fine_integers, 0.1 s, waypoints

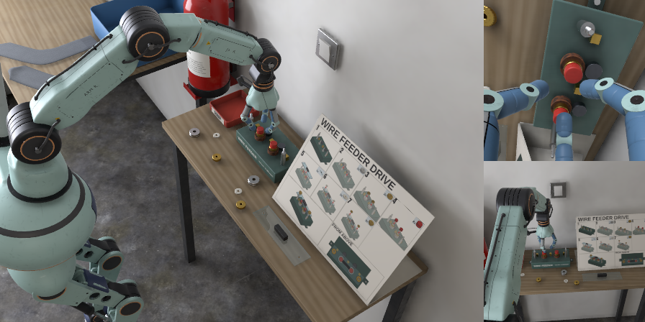R 592 -66 124, 0 -1 -100, 97 -22 0, 36, tips 0 -26 146, 23 13 147, -22 13 147. Base. Camera -75 -1178 1361, 32 60 -73, 88 -47 1
59188,-6551,12407,24496,19503,-144,3596,0,-2613,14649,2277,1302,14683,-2223,1265,14672,0,0,0

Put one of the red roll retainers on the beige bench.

59744,-4865,9733,24544,19487,-74,3563,0,-2503,14652,2244,1252,14697,-2261,1268,14706,-38,14,-1
